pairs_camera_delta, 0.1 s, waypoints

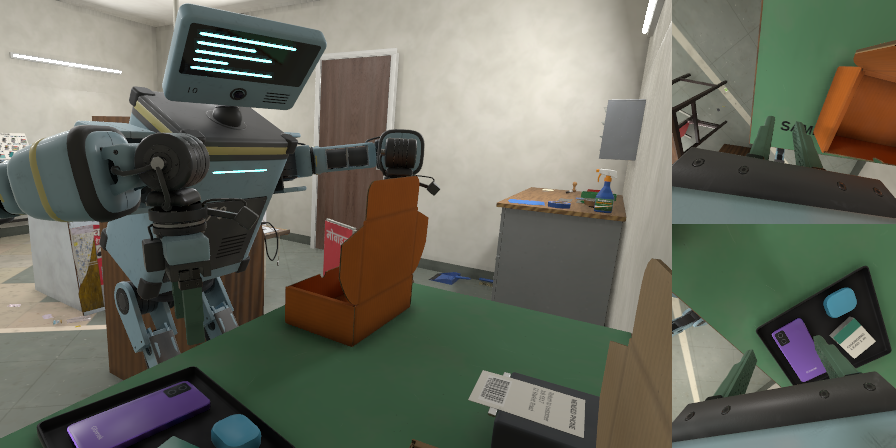R -195 127 563, 2 98 20, 48 17 -86, 80. L 142 38 1040, -5 98 20, -57 14 -81, 26. Base. Camera 358, 4 -98 -20

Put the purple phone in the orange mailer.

R: position x=-41 y=+11 z=-55 rotation rx=+0.2 ry=-16.8 rz=+0.0 | L: position x=-1 y=+1 z=+0 | base forward=+0 left=+0 turn_left=+0.0
